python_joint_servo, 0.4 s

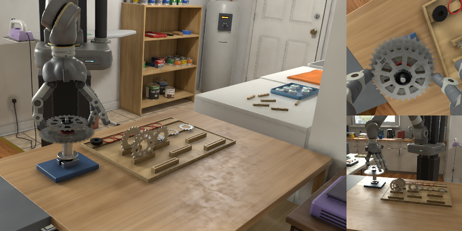R joints 0 33 -1 101 -10 52 -111, 621 4 155, 3 4 -100, -6 100 3, 113, tips 0 -72 176, 30 100 174, 0 65 178, -30 101 173. Torso joints 786. Base. Camera 1655 -3 529, -91 27 -32, 26 96 7
arm.servo_j([-0.003, 0.574, -0.018, 1.761, -0.176, 0.912, -1.929])
arm.gripper.move(0.113)
arm.move_thumb(0.000, -0.072, 0.176)
arm.move_index(0.030, 0.100, 0.174)
arm.move_middle(0.000, 0.065, 0.178)
arm.move_ring(-0.030, 0.101, 0.173)
torso.move(0.786)
base.move(0.000, 0.000, 0.000)

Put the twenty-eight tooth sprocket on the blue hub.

arm.servo_j([-0.002, 0.583, -0.017, 1.763, -0.172, 0.899, -1.925])
arm.gripper.move(0.098)
arm.move_thumb(0.000, -0.066, 0.176)
arm.move_index(0.030, 0.101, 0.174)
arm.move_middle(0.000, 0.057, 0.178)
arm.move_ring(-0.030, 0.101, 0.174)
